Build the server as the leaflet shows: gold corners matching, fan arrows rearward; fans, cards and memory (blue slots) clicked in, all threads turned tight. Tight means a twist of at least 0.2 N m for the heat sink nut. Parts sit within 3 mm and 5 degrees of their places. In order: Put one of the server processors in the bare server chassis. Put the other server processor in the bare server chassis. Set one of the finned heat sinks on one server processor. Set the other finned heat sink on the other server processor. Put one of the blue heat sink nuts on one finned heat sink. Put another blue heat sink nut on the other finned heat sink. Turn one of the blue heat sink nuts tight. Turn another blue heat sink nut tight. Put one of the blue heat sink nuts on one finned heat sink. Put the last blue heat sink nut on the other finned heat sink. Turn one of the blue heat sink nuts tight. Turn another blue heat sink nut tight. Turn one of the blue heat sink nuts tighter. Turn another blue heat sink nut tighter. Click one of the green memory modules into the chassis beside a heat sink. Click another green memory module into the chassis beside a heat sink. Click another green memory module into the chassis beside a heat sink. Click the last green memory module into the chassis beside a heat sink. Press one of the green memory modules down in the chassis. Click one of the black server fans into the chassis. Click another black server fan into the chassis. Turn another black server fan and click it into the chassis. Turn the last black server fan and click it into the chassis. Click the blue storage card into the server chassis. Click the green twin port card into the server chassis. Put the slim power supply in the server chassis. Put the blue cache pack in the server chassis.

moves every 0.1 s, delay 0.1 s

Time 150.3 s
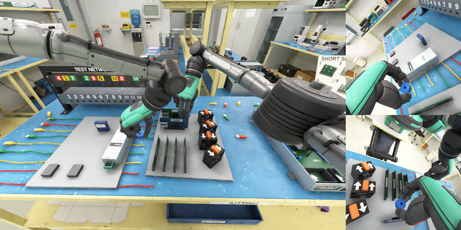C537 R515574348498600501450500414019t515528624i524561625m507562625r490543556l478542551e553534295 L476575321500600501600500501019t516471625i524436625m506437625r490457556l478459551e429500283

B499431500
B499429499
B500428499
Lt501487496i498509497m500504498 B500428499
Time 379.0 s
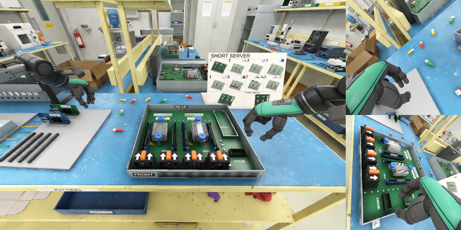C538 R569574321500600500423500564023t515528625i524566625m506566626r490540566l479539559e631534235 L408575366500600500499500400016t515469624i524437625m506438625r490460566l478461559e385530259

L436504500500499500500t501495499i499502500m500503499r500500499e498501497
L436504500t501486495i499507498m500508497r500500498l501500498
L438503499t500501500i500500501m500499500r500500501l501500500
L448505498500500501500r500500501
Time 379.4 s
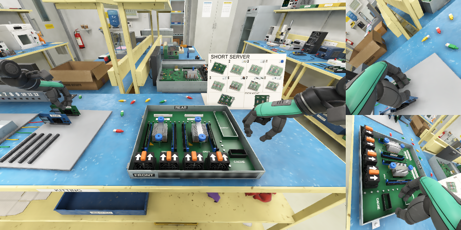C537 R569575322500600500423500564023t515528625i524566625m506566626r490540566l479539559e631534235 L381577366501600500500500400006t516463623i523440625m506442624r490460565l478461559e384532258

L462502500m500495502l500500501
L480501501i500499500m500498501
L493499500
hold
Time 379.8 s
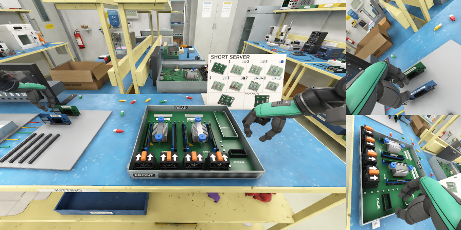C537 R569575322500600500423500564023t515528625i524566625m506566626r490540566l479539559e631534235 L365579366501600500499500400013t515467624i524439626m506439625r490460566l479461559e386534261

hold
L501507499499501500500
L502515499499502500500
L503520499500503501500
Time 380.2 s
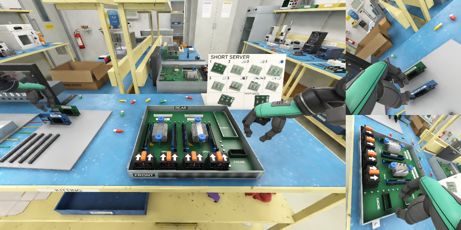C537 R569575322500600500423500564023t515528625i524566625m506566626r490540566l479539559e631534235 L365579365500600500499500400014t515468624i523439625m506439625r490460566l479461559e386534261

L502519499
L501516499500501500500
L501512500
L501506500
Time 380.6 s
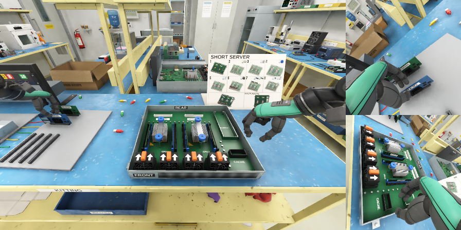C537 R569575322500600500423500564023t515528625i524566625m506566626r490540566l479539559e631534235 L365587365500600500496500400014t515468624i523439625m506439625r490460566l479461559e386537261

hold
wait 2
L500500500
Lt500498500i500503500m500502500
Lt500496500i500505500m500505500
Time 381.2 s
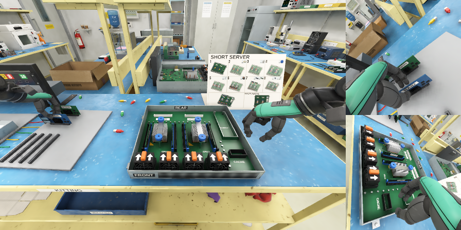C537 R569575322500600500423500564023t515528625i524566625m506566626r490540566l479539559e631534235 L366589365500600500496500400014t515468624i523439625m506439625r490460566l479461559e386537261

Li500505500
Lt500496500i500506500m500505500
Lt500496500i500506500m500505500
Li500506500m500505500
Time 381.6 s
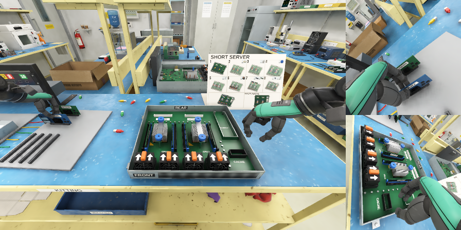C537 R569575322500600500423500564023t515528625i524566625m506566626r490540566l479539559e631534235 L366589365500600500496500400003t515463624i524445626m506444625r490460566l479461559e386537261

Lt500496500m500504500
Lt500495498i499504498m500502498
Lt502483493i498508496m499506496r500500498l500500498
Lt503473487i496513493m499511493r500500497
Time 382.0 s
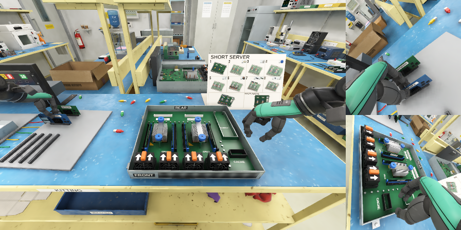C537 R569575322500600500423500564023t515528625i524566625m506566626r490540566l479539559e631534235 L366589365500600500496500400000t515462624i524448626m506448625r490460566l479461559e386537261

Lt504471486i496515493m499512493l501500497
Lm499513493r500500497
Lt504473487r500500497l501499497
hold
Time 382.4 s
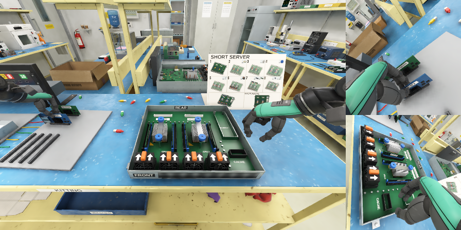C537 R569575322500600500423500564023t515528625i524566625m506566626r490540566l479539559e631534235 L366589365500600500496500400000t516460624i526449625m507448624r490460562l479461556e386537261

L500498499r500500497l500500498
L500488499m499512493l500500498
L501475500r500499497l500500498
L503459501
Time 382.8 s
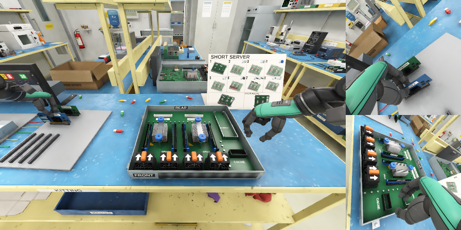C537 R569575322500600500423500564023t515528625i524566625m506566626r490540566l479539559e631534235 L366586365500600500496500400000t515460624i526450625m505449624r490460559l479460553e386537261

L508450501t504472486l500499498e501481501
L527456503r499499498e500481498
L546470506
L559484508
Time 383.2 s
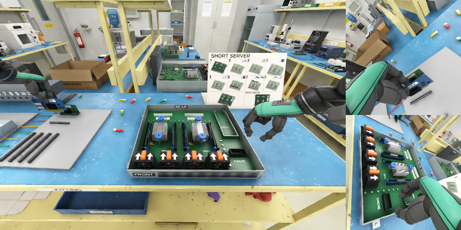C537 R569574322500600500423500564023t515528625i524566625m506566626r490540566l479539559e631534235 L373569366500600500496500400000t515460624i526450625m504449624r490459557l478459551e386530260

L564496507i494515493r500498499l500499500
L565500507500499500500e504495505
L565499507e508491511
L565499507
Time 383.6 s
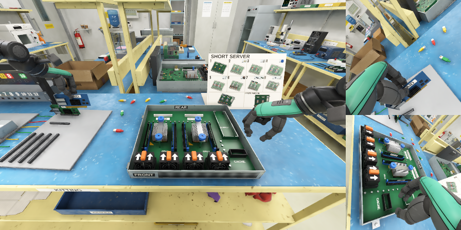C537 R569574322500600500423500564023t515528625i524566625m506566626r490540566l479539559e631533235 L399566369499600500497500400000t515459623i519447626m504449624r490457556l478458551e387527261

L566499507500499499500t504474487i501518491
L565501507
L565500508e521492522
L565499508t502474487i498518492m501510494e525491524
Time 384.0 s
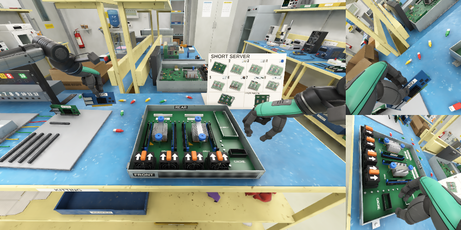C537 R569574322500600500423500564023t515528625i524566625m506566626r490540566l479539559e631534235 L426566372499600500498500400000t516459623i522448625m504450624r490457556l478458551e392525268

L565499507e528491524
L565498507500499500500
L564499507
L564500506500499500500t501474487m503511493
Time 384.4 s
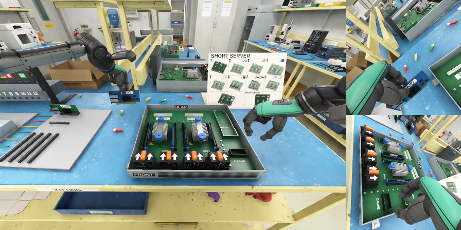C538 R569574321500600500423500564023t515528625i524566625m506566626r490540566l479539559e631534235 L453566375499600499499499400000t515459623i521447626m502450624r490457556l478458551e404521278

L564500507e542495522
L564502507e546495520
L561507507500499500500t500474487m498508495
L546522504
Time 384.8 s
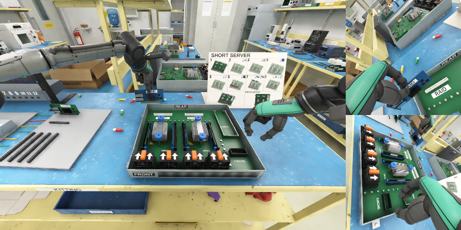C538 R569574321500600500423500564023t515528625i524566625m506566626r490540566l479539559e631534235 L479566378499600499500499400000t516460623i521448626m508449624r490457556l478458551e421519288

L527537502
L510537501m499510495
L502527500
L499514499
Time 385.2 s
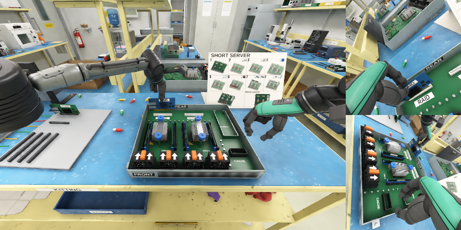C538 R569574321500600500423500564023t515528625i524566625m506566626r490540566l479539559e631534235 L490580379499600498501498400000t515459623i521448626m507448624r490457556l478458551e432525292

hold
L500499500
hold
L500500500501500500500
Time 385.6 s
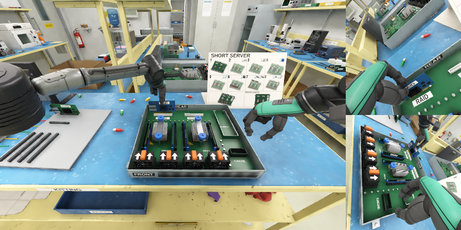C538 R569574321500600500423500564023t515528625i524566625m506566626r490540566l479539559e631534235 L489582379499600499501499400000t515459623i521448625m508448625r490457556l478458551e432527292

L500502499505499501500e496496498
L500503499509499502500i498516492m497512494
L501503498511499502500
L501504499510499501500
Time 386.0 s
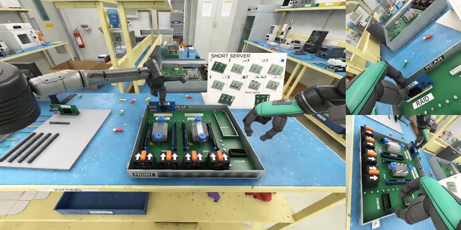C538 R569574321500600500423500564023t515528625i524566625m506566626r490540566l479539559e631534235 L490583380497600507502508400000t515459623i524450625m507447625r490457556l478458551e431526292

Li495511495m499514492
hold
hold
hold
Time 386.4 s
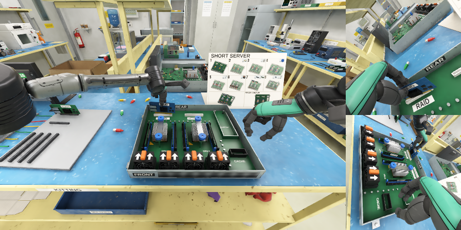C538 R569574321500600500423500564023t515528625i524566625m506566626r490540566l479539559e631534235 L490584380497599514503514401000t513459623i524450625m507447626r490457556l478458551e429526291

L500499499t504474488i496513494m498515491
hold
L500499500501497501500
L500499500503492502500t504473487i494509495
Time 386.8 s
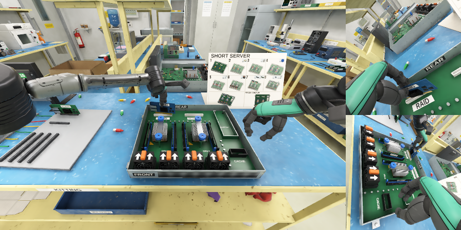C538 R569574321500600500423500564023t515528625i524566625m506566626r490540566l479539559e631534235 L490584380497599514503514401000t514460623i527452624m508447625r490457556l478458551e429526292

L501500500503488502500
L501500500503488502500e515497503
L501500500502491502500i495511495
L500499500501495501500
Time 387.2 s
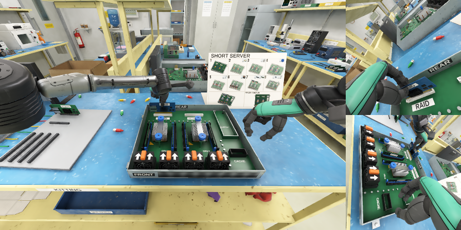C538 R569574321500600500423500564023t515528625i524566625m506566626r490540566l479539559e631534235 L490584380491598517517519403000t514460623i525450625m509447625r490457556l478458551e433525293

hold
Lt505474487i496513494
hold
L500501499500501500500
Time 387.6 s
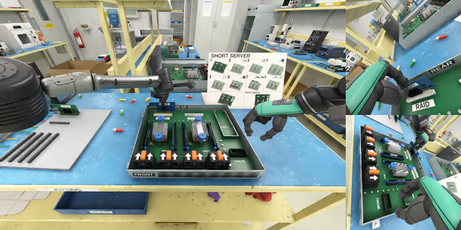C538 R569574321500600500423500564023t515528625i524566625m506566626r490540566l479539559e631534235 L490584380491598517520519404000t514460623i526451625m509447625r490457556l478458551e435525293

L500503499498503500500
L499505500497503500500
L499505500t506473487m496515491
L499504500
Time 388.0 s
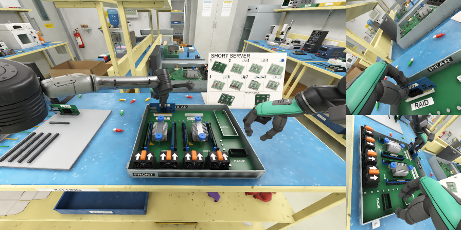C538 R569574321500600500423500564023t515528625i524566625m506566626r490540566l479539559e631534235 L490586380491598515517516403000t515460623i527451625m509447625r490457556l478458551e434526293

hold
hold
hold
L501505500
L501508499
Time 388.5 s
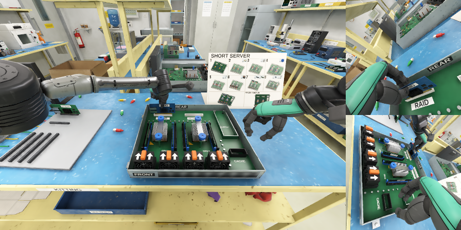C538 R569574321500600500423500564023t515528625i524566625m506566626r490540566l479539559e631534235 L489586380491598515517517403000t515460623i527451625m507447625r490457556l478458551e434526293

L501511499t508473487i492513493m497516490
L500514499
L501516499
L501518499
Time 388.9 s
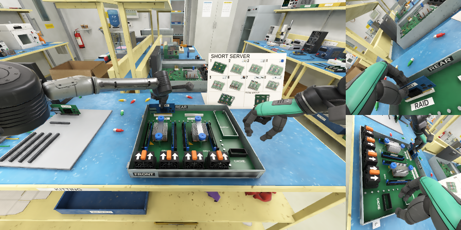C537 R569574322500600500423500564023t515528625i524566625m506566626r490540566l479539559e631534236 L489587381491598516517518403000t514459623i527451624m508447625r490457556l478458551e435527294

L502520498t504474487i493512495m497514492
L502522498498501500500
hold
hold
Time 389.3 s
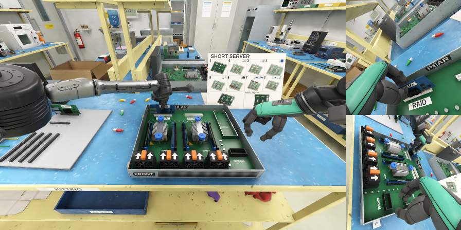C537 R569574322500600500423500564023t515528625i524566625m506566626r490540566l479539559e631534236 L490588381492598517517518403000t512457622i528450625m504445625r490457556l478458551e435528294

L498513500
L497508500
L498503500
L498499500
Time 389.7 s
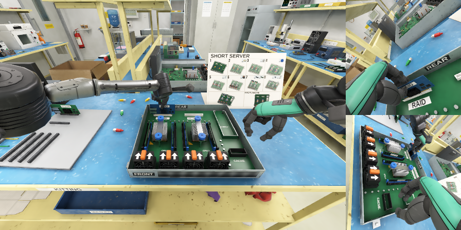C537 R569574321500600500423500564023t515528625i524566625m506566626r490540566l479539559e631534235 L490588380492598516517517403000t512457622i528449625m503445625r490457556l478458551e434528294

L498497500e500495499
L498496500
hold
hold
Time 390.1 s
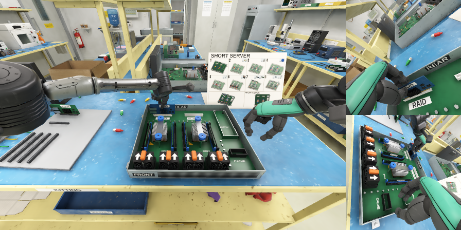C538 R569574321500600500423500564023t515528625i524566625m506566626r490540566l479539559e631534235 L490588380491599515517516403000t512458622i528449625m503445625r490457556l478458551e434527293

Lt503487495i495506497m502508496
Lt500499500i499500500m500501500
Lt500501500i501499500m499499500
Lt500501500i502499500m499498500
Lt500501499i501498499m499498499
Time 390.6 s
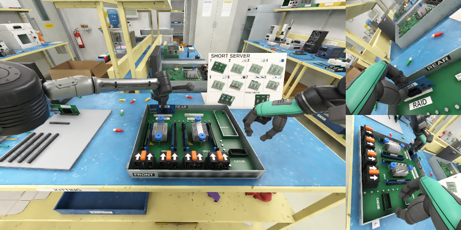C538 R569574321500600500423500564023t515528625i524566625m506566626r490540566l479539559e631534235 L490587380491599515517516403000t512460623i528448626m503444626r490457556l478458551e435527293

Lt500502499i500497499m500498499
Lt500503500i500497500m499497500
Lm500498500
Lt501502501i499495500m502499500r500502504l501502502
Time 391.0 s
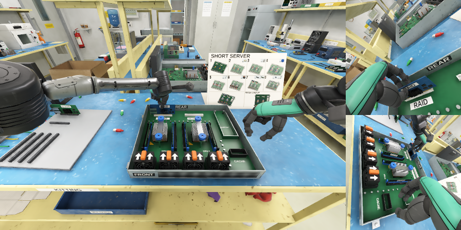C538 R569574321500600500423500564023t515528625i524566625m506566626r490540566l479539559e631534235 L490587380491598515517516403004t512462622i528445625m503441625r490457556l478458551e434527293

Lt502502501i497496500r500501503l500501503
L500495500t502502501m502500500r500502507l501502506
L500486500t502502501i497498500m502500500r500500504
L492478497r500501503l500500503
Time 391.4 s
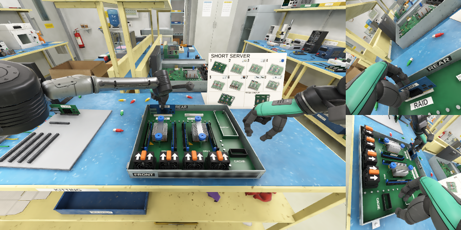C538 R569574321500600500423500564023t515528625i524566625m506566626r490540566l479539559e631534235 L490586380491599515517516403009t514465624i526441625m505440625r490459561l478460556e434526293

L479475491499501499500r500500502l500500502
L464479485498503498500r500500502l500500502e461485487
L452487479496504498500r500500502
L445495476496505498500r500500502
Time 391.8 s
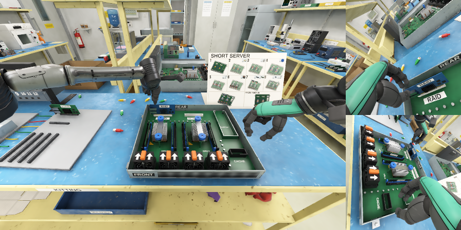C538 R569574321500600500423500564023t515528625i524566625m506566626r490540566l479539559e631534235 L479577376493599514514515402011t515466624i524440625m506440625r490459564l478461559e425521290

L444497476496505498500
L444498476495504499500r500501501e451502467
L444498476495504499500e456502465
L444498476496505499500e459505462
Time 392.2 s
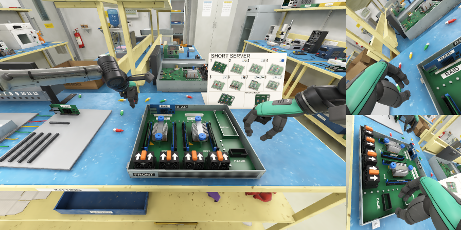C538 R569574321500600500423500564023t515528625i524566625m506566626r490540566l479539559e631534235 L457576365496600508508509401011t515466624i524440625m506440625r490459566l478461559e403521277

L444498476496505498500e462507460
L444496476496504498500
L445498476495504499500
L452498479496504499500
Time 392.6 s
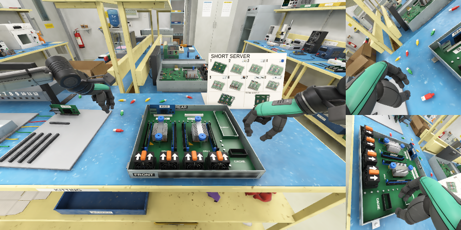C537 R569574322500600500423500564023t515528625i524566625m506566626r490540566l479539559e631534235 L434575355499600504502504400011t515466624i524440625m506440625r490460566l478461559e387524261

L462498484497503499500
L475499490498502500500
L489499495
hold
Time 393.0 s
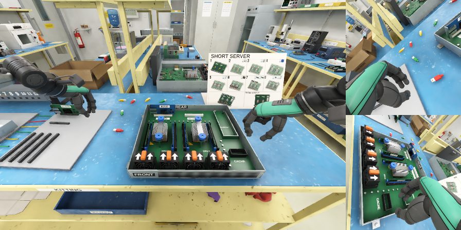C537 R569574322500600500423500564023t515528625i524566625m506566626r490540566l479539559e631534235 L420574349500600500497500400011t515466624i524440625m506440625r490460566l478461559e381528249

hold
hold
B502500500
B510500500
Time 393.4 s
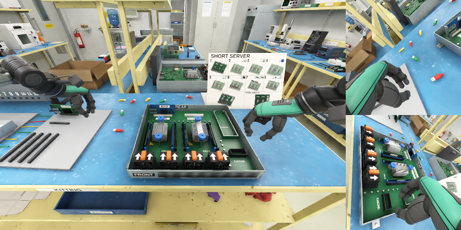C537 R569574321500600500423500564023t515528625i524566625m506566626r490540566l479539559e631534235 L420574349499600500497500400011t515466624i524440625m506440625r490460566l478461559e380528248

B520500500
B528499500
L500503505 B531499500
B530499500
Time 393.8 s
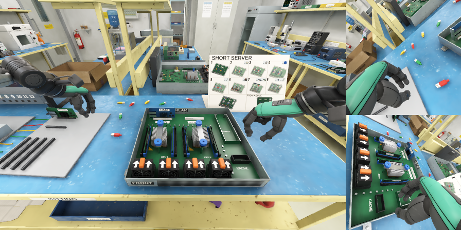C537 R569574322500600500423500564023t515528625i524566625m506566626r490540566l479539559e631534233 L420574349499600500498500400011t515466624i524440625m506440625r490460566l478461559e380528247

B524500500
B514500500
hold
hold
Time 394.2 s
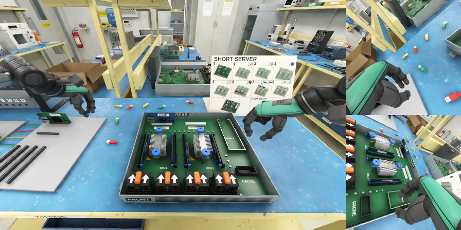C538 R569574321500600500423500564023t515528625i524566625m506566626r490540566l479539559e631534234 L420575349499600500498499400011t515466624i524440625m506440625r490460566l478461559e380528247

hold
hold
hold
L483502507t500502500i500499500m500498500
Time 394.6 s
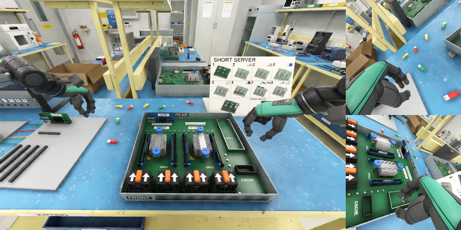C537 R569574322500600500423500564023t515528625i524566625m506566626r490540566l479539559e631534235 L420574349499600500498500400011t515466624i524440625m506440625r490460566l478461559e380528249

L465502511
L449503515
L441504518
L437505520
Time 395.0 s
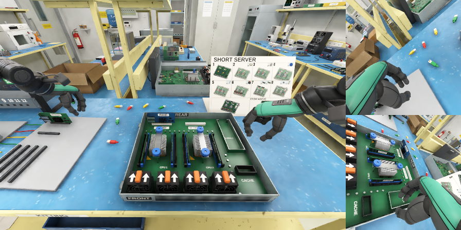C537 R569574322500600500423500564023t515528625i524566625m506566626r490540566l479539559e631534235 L404575354500600500497500400014t515468624i524439625m506439625r490460566l478461559e380529248

L436505521e506499513
L437505521e509499519
L439503520e513500525
L449505516
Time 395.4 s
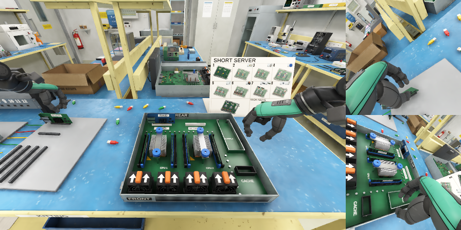C537 R569574322500600500423500564023t515528625i524566625m506566626r490540566l479539559e631533235 L378578362501600500497500400014t515468624i524439625m506438625r490460566l478461559e382529253

L461501513
L479501506
L493499502
hold
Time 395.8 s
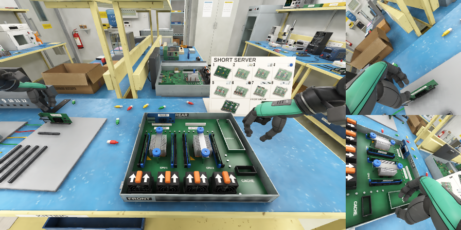C537 R569575322500600500423500564023t515528625i524566625m506566626r490540566l479539559e631534235 L365579367501600500497500400014t515468624i524439625m506438625r490460566l478461559e388531263

L500499500
hold
hold
L502507499
L504513497500501501500
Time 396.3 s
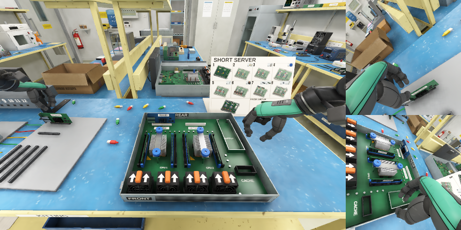C537 R569575322500600500423500564023t515528625i524566625m506566626r490540566l479539559e631534235 L365579367500600500497500400014t515468624i524439625m506438625r490460566l478461559e388531263

L504518496
L503518497500501500500
L502516499500501500500
L501512499
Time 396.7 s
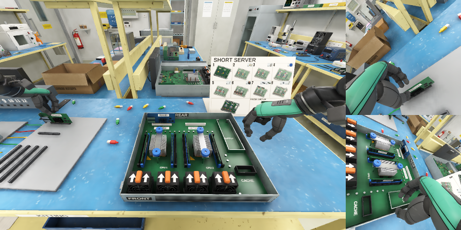C537 R569575322500600500423500564023t515528625i524566625m506566626r490540566l479539559e631534235 L366585366500600500496500400014t515468624i524439625m506438625r490460566l478461559e386533261

L501506500
hold
hold
hold
